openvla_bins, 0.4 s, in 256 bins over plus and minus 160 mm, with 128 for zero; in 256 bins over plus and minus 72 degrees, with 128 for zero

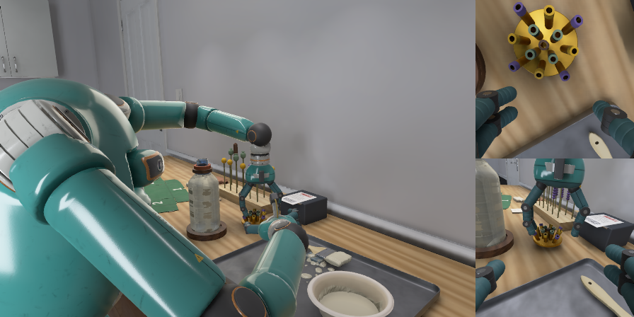R 85 163 872, -6 2 100, 98 -19 7, 104, tips 0 -61 146, 12 60 147, -12 60 147. L 71 159 1030, 3 98 21, 100 -4 4, 79, tips 0 49 146, 12 -47 147, -12 -47 147. Base. Camera 447, -3 -98 -21

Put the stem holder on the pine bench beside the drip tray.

128 128 128 128 128 128 211 128 128 128 128 128 128 128 128 128 116 108 163 128 139 131 196 128 128 128 128 128 128 128 128 128 128 128 128
